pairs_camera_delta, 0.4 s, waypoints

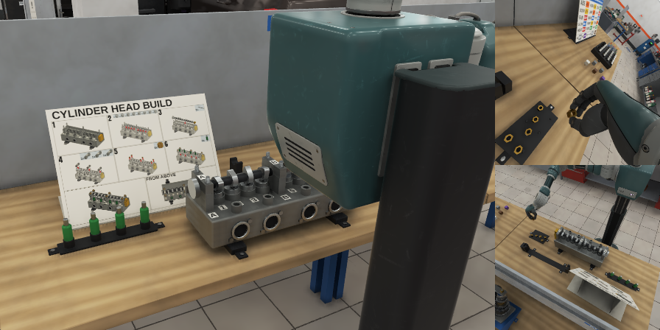R 443 -117 1368, -4 90 43, 74 -27 62, 8, tips 14 32 124, 24 58 126, 6 51 124, -10 42 56, -22 42 51. Base. Camera 640, 3 -91 -42

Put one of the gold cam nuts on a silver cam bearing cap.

position x=-86 y=+2 z=-60 rotation rx=+0.5 ry=-18.9 rz=-8.7 grip=-8 thumb thumb_x=+2 thumb_y=+11 thumb_z=-3 index index_x=-2 index_y=-8 index_z=-3 middle middle_x=+0 middle_y=-3 middle_z=-2 ring ring_x=+0 ring_y=+2 ring_z=-1 little little_x=+0 little_y=+0 little_z=+0
